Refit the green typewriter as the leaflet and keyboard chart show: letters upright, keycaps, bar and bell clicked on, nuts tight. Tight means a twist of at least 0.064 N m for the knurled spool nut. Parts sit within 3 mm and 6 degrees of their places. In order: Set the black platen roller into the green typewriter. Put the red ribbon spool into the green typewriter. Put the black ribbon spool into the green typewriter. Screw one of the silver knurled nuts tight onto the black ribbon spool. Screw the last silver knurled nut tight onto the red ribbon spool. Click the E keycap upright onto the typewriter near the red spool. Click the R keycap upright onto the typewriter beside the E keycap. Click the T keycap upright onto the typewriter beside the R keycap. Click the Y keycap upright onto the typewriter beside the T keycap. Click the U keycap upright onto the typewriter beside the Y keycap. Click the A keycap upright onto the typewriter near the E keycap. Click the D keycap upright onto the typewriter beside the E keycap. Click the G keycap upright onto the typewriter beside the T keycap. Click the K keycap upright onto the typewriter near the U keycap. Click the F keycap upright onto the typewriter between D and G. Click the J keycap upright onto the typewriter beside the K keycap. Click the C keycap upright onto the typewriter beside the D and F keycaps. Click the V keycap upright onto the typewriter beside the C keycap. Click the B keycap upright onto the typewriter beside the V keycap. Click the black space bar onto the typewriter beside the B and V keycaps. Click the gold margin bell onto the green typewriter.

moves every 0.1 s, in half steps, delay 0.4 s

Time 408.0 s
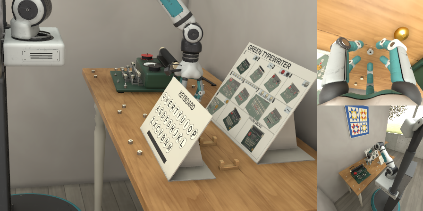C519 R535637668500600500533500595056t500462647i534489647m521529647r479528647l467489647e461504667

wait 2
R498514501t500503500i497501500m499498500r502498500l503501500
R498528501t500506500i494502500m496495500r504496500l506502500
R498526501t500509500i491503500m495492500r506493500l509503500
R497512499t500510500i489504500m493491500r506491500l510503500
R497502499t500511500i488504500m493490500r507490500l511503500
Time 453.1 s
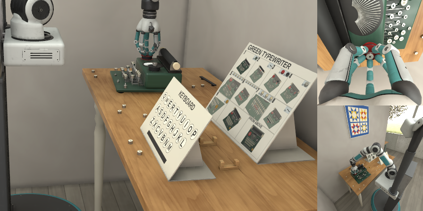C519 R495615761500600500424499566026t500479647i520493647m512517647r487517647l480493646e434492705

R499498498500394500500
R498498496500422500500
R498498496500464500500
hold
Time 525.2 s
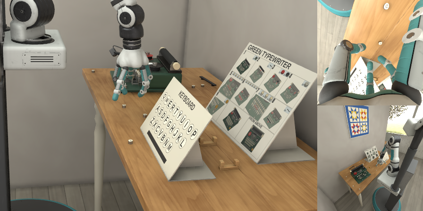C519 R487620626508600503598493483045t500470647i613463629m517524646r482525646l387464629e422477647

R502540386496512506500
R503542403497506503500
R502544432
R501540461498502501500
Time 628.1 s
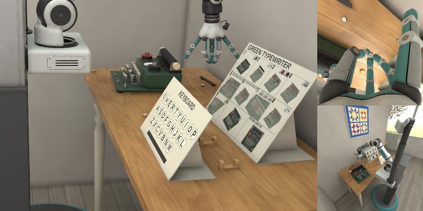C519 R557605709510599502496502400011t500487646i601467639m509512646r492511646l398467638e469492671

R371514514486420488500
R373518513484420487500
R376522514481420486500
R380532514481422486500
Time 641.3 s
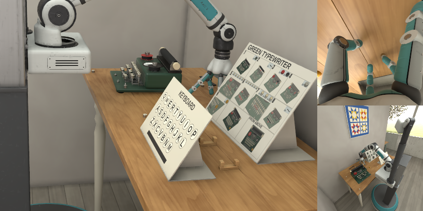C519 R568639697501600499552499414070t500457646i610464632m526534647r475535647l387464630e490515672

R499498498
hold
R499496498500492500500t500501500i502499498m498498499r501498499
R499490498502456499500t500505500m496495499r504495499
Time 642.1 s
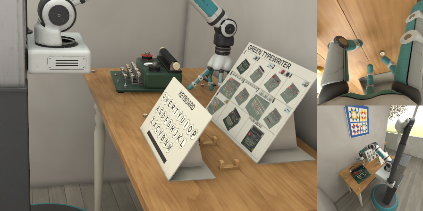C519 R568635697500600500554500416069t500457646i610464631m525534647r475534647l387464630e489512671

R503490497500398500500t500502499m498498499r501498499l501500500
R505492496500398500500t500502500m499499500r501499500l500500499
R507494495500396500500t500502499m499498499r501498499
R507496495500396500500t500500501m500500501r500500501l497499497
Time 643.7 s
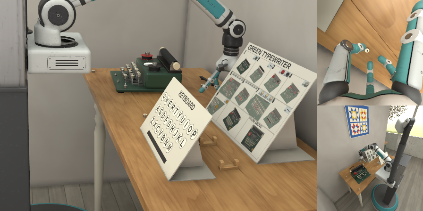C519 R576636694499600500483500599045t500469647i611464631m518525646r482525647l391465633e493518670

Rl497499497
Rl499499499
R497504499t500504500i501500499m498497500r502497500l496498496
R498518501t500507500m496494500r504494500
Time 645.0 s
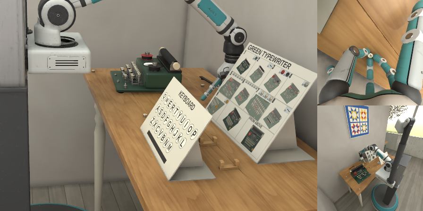C519 R577642693500600500483500599015t500485646i612463630m509513646r490513647l392464633e495522670

Ri496501503
Ri495501504m499498499
R498486496t500503499
R498460496i497501502m499497499
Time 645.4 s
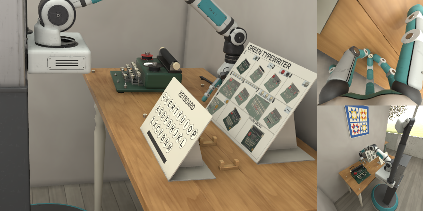C519 R577642693500600500483500598012t500487646i606466635m508512646r492511646l395466636e495523670

R497428499499506498500i499500500m499498499
R494402501501514497500t500502499
R483388505502524495500m498498499
R470384511501534493500
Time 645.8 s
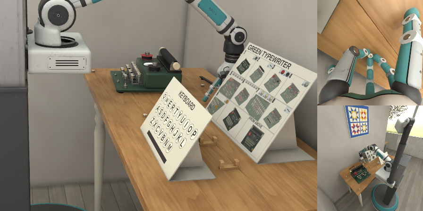C519 R577640693500600500483500598012t500486646i602467638m509512646r492511646l394465635e495522670

R451392519503540492500
R432406529506542493500
R412428538506542493500t500503498i499501501m498497498
R399452543506542493500t500504498i498501502r502497499l501501501
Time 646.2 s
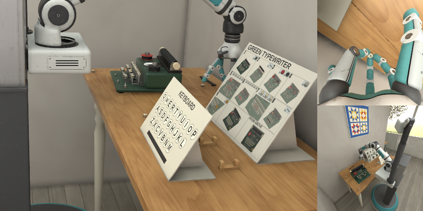C519 R575619694504600501496499600012t500486646i601467638m509512646r492511646l394465635e488510668

R390476547506542493500i497501502
R389494550508542492500i497501502r502497498
R389504550508542494500
R386508549510542493500
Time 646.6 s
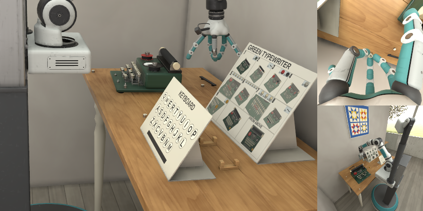C519 R559601701511599502527495596012t500487646i601467638m509511646r492511646l394465635e471492667

R386510549510542493500
R388510548510542493500
R388510548513542495500
R388510548513542495500
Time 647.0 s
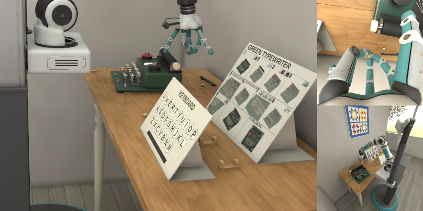C519 R539600711517599503552489585011t500487646i598468640m509511646r492510646l395466636e454482668

R390514547513540495500
R395520545515538494500
R401526542515538494500
R406538540514534496500
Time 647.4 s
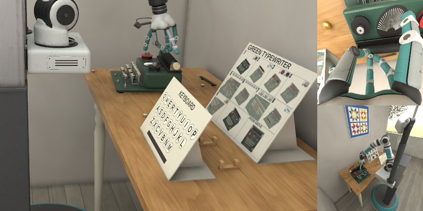C519 R514602722524597504575479563011t500487646i598468640m509511646r492510646l395466636e440477667

R414550537512530497500
R432562529510522498500
R451570519506514499500
R473564509504508500500
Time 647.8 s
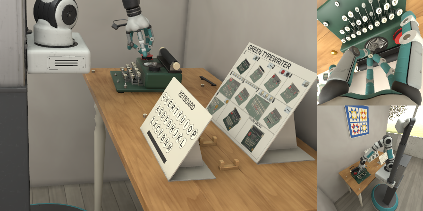C519 R489607734531595506589469534011t500487646i598468640m509511646r492510646l395466636e432476668

R490548502
R497524499
Rt500503499i501500499r502499499
Ri502500499l500500499
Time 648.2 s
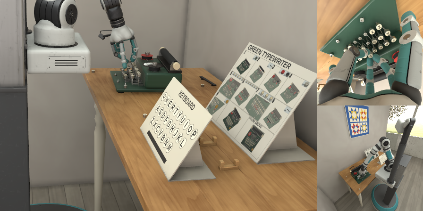C519 R476621740534594506592466519011t500487646i598468640m509511646r492510646l395466636e432479679

hold
Ri502499499m499498499r501499499l499499499
hold
R501498497
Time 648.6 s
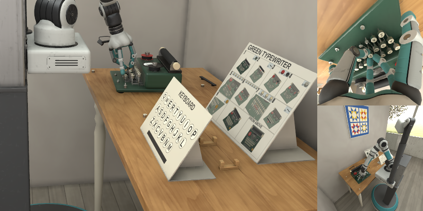C519 R475626740534594506592466518011t500487646i598468640m509511646r492511646l395466636e433482685

R502498499
R502498499
hold
hold
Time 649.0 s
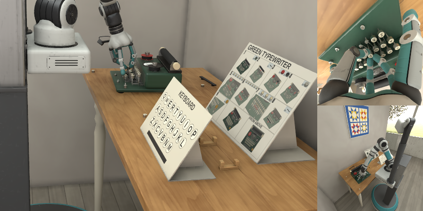C519 R475626740534594506592466518012t500487646i601467639m509512646r492511646l397466637e433482685

R498502496500498500500
R498506494498496501500
R498508496
R499506498500498500500
R499506498
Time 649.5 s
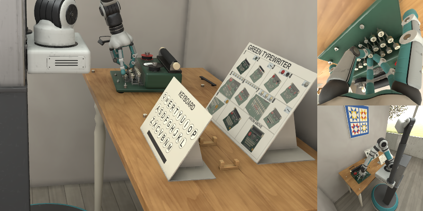C519 R476626740534594506592466518012t500487646i601467639m509512646r492511646l396466637e433482685

R499506498
R501504497
hold
Rt501504498m497497498r501499500
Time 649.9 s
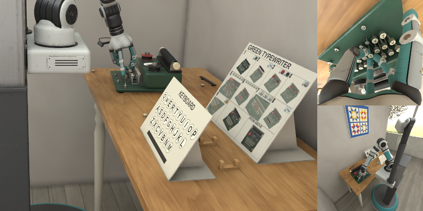C519 R476628740533594506592466520012t500487646i601467639m509512646r492511646l396466637e434482686

Rt501504497i499501501l499500499
Rt501503498m498498499
Rt500501500i499500500m500499500l499500500
R499502498500502500500t500499501i500499499m501500500r500500499
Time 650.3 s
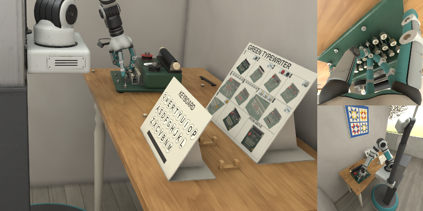C519 R476629740534594507592466520011t500487646i601467639m509511646r492510645l396466637e434483686

Rt500499500i501499499r499501500
R501502497501498502500t500499500m501501500
R501500497t500499500m501501500r499502500
R501500497500498500500t500497500m502503500r497504501
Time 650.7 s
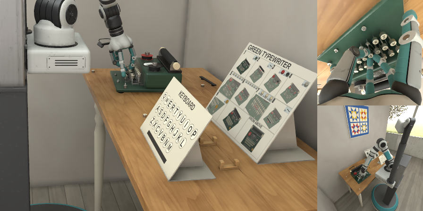C519 R476629740534594506592466520011t500487646i600468640m509512647r492510646l397466638e434483686

Rr497504501
R499500498m502503500r496505502
Rr496505502
Rr496506502
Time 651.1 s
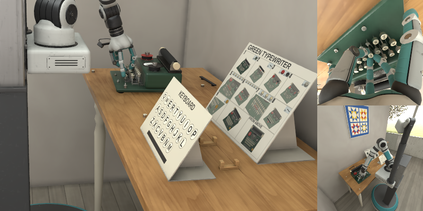C519 R476629740534594507592466520013t500485647i601467639m510513647r492510645l396466636e434483686

R501496497t500502500i512497490m499500500r496506503l492497493
R498478496t500505500m497497501r497505503
R495462493501500502500t500505500i510497492l493498494
R498472486500504511500t500505500m497496500
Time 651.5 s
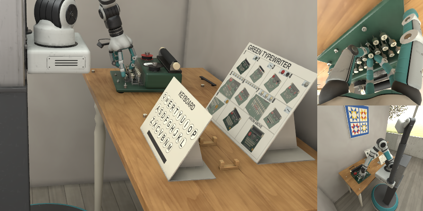C519 R475629740534594507591466521018t500482647i601467639m512515646r492511644l396466636e434483687

R504492479499506518500t500504500m496495499
R504502485499504513500t500501499m499498499r501499499
Rt500504498i496501503m497496498r503495498l502501502
Rt500501500i499500500m499498500r502497500l500500499
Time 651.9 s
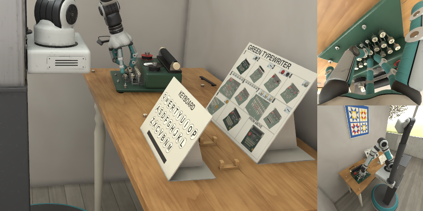C519 R475625740533594507592466521017t500486647i611464630m510514647r489516647l389463630e433481683

Rt500500501i501500499m499498501r502497501l500500499
Rr502497501
Rr503496500
R492500508500520500500t500501499m499499499r501499499
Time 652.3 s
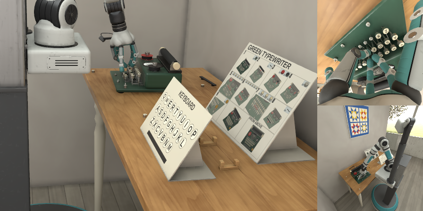C519 R475624737525597506595474518011t500490646i612464630m507510646r489515646l388464630e434480680

R482504523500554500500t500500499r502497500l501500501
R481510528500558500500t500499500m499500500
R490512513500530500500t500499501
R502508499500508500500r502498499l500500501
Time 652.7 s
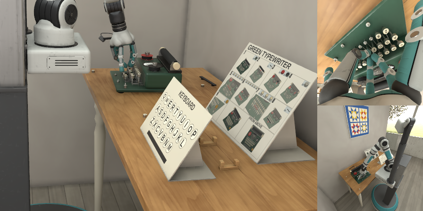C519 R475624737525597505595474518007t500490647i613463629m506508647r491512647l388464629e434480681

R507502495
R506500498l499500500
R506500498
R507500497m499502500
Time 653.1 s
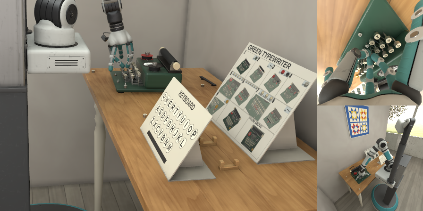C519 R472626741526597497596474488006t500490646i613464629m506508647r492510648l388464629e434483687

R507502497
R506498498m499503500
R504494498r502501500
R502488490500480500500
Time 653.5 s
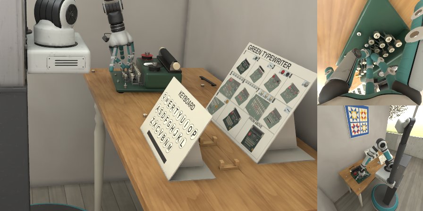C519 R473627741526597497596474487004t500490647i613464629m506506646r493508647l388464630e435483687

R502484475500446500500m499500500r501500500
R503486471500442500500
R501492482500468500500
hold
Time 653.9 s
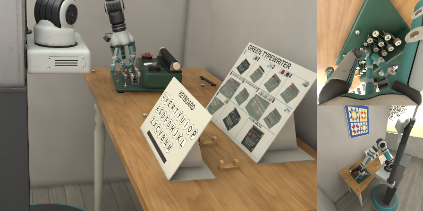C519 R475626741526597497596474487005t500490647i613464629m507508646r493508647l388464630e435483687

hold
hold
R497504508
R496510517
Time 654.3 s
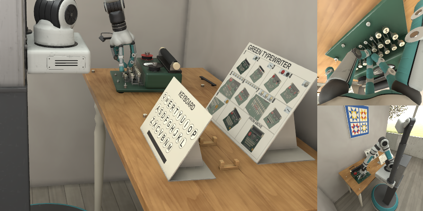C519 R475624737525597505595474519006t500490647i613464629m507508647r493509647l388464630e434480680

R497512514
R498510505
R498508501
R497508499
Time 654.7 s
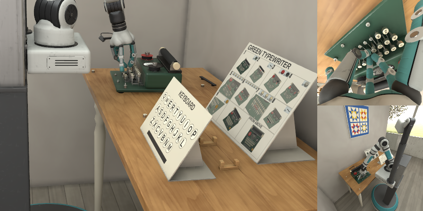C519 R475624738525597505595474519005t500490647i613464629m507508647r493509647l388464630e434480681

R499512498r502500499
R499514498r503499499
R499514498
hold
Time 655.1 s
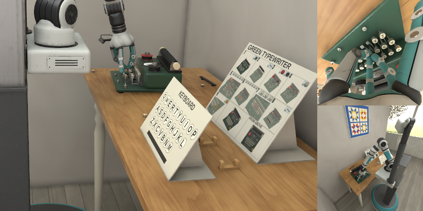C519 R475627740526597505595474519005t500490647i613464629m507508647r492508647l388464630e435482684

R499504498r504500499
R498494496r505500499
R503486486r505499499
R505480476r502499500
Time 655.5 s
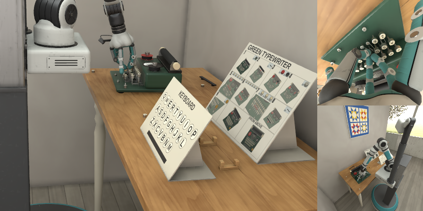C519 R475627740526596505595473519005t500490647i613464629m506508646r492508647l388464630e435482685

R503486481r501499500
hold
R499498498r501500499
hold
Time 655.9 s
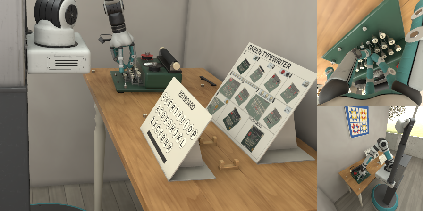C519 R475626739526597505595474519005t500490647i613464629m507508647r494509647l388464630e435481683

R500494500t500499500m499501500r500501500
R508476509500502500500t500495500m502504500r498504500
R520454526503506501500t500492500m504507500r496506500
R539442551504514505500t500490500m505509500r495508500
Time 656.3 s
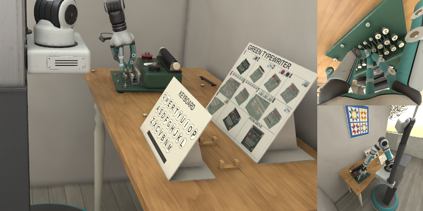C519 R475624737525597505595474519005t500490647i613464629m507508647r493508647l388464630e434480681

R556440574504522509500t500489500m506510500r493509500
R564446590503528512500t500489500m507510500r493510500
R569452596505532511500t500491500m506508500r494509500
R571456600505534511500r496506500
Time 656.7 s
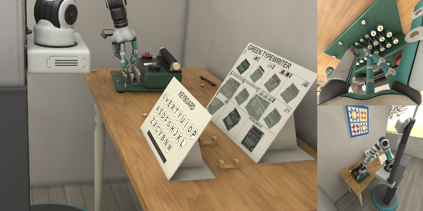C519 R477619740525597505595474517012t500485647i613464629m508511647r492511647l388464630e433479679

R572460598505532511500
R571470596504532509500
R569482595504532509500
R564506590504530509500
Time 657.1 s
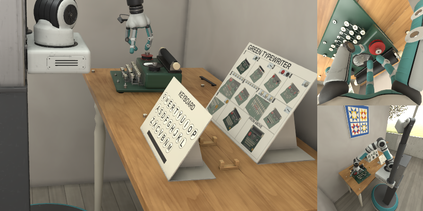C519 R490608759518598503598482497038t500472647i613464629m516522646r484522647l388464630e440484686

R560530583503528507500
R551560569501530508500
R538592553501532508500
R525608533501530508500
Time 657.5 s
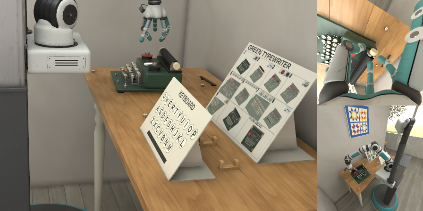C519 R506602780511599501596490472044t500470647i613464629m517524647r482525647l388464630e450497700

R513606516502524506500
R504588505503516503500
R499568498
R499540498502502499500
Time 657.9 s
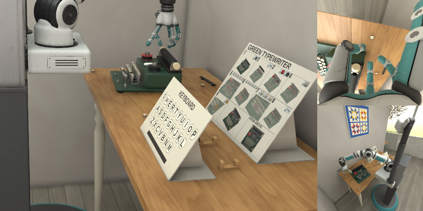C519 R517615796503600499587497451044t500470647i613464629m517524647r482525647l388464630e461521714

R499516498
hold
hold
hold
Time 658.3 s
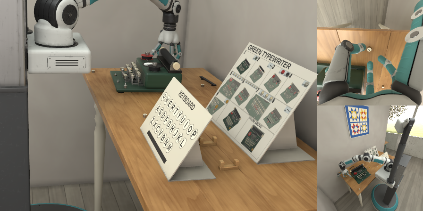C519 R518635798500600500580500440044t500470647i613464629m517524647r482525647l388464630e466535719

hold
hold
R497498497
hold
R497496497
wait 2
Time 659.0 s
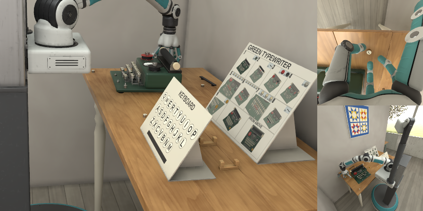C519 R519637798500600500580500440044t500470647i613464629m517524647r482525647l388464630e466536719

R498512496500498500500t500502500m499499500r501498500
R498524494500494500500t500506500m497496500r503495500
R498522494t500509500m495493500r505493500
R498510496t500511500m494491500r506491500
